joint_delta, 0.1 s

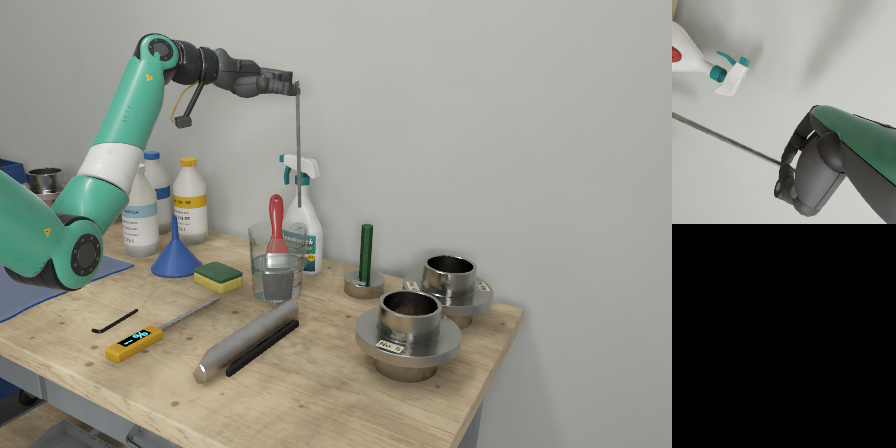R joints -15 41 97 -49 -65 -55, 846 -10 424, 41 -91 -11, 91 41 1, 0, tips 24 45 133, 28 67 136, 9 56 79. Camera -59 -602 511, 83 46 -31, 50 -87 4

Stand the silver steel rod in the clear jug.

R496473492483521531500t501507497i501493496m500500500
